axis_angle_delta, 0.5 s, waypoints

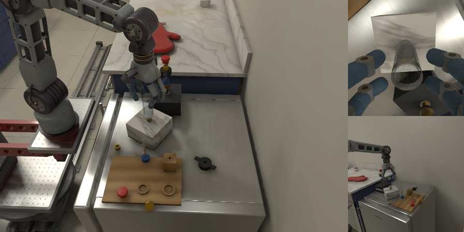R 757 -149 175, -1 -1 -100, -82 57 0, 46, tips 19 -31 147, 18 31 147, -18 31 147, -18 -31 146. Base. Camera 872 -805 746, -3 71 -70, 100 4 0

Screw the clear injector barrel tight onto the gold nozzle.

position: -0.1 0.0 0.2; gripper: 1.9; thumb: 0.0 1.2 0.0; index: 0.0 -1.4 0.0; middle: 0.0 -1.4 0.0; ring: 0.0 1.5 0.0
base: 0.0 0.0 0.0
